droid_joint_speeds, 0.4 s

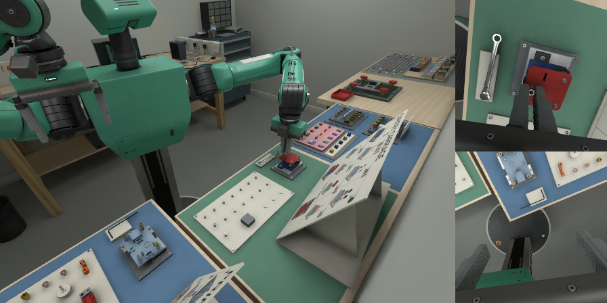R joints 125 46 -79 122 -49 106 -97, 363 -177 341, 0 0 -100, 0 -100 0, 110. L joints 123 82 -122 129 94 -88 152, 413 397 77, 0 0 -100, 96 29 0, 7. Torso joints 557. Camera 891 -115 556, -71 40 -58, 52 85 -5

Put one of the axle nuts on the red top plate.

[0.00, 0.00, 0.00, 0.00, 0.00, 0.00, 0.00, 0.00, -0.04, 0.00, -0.01, 0.00, -0.04, 0.04, 0.00, 1.00, 0.000]
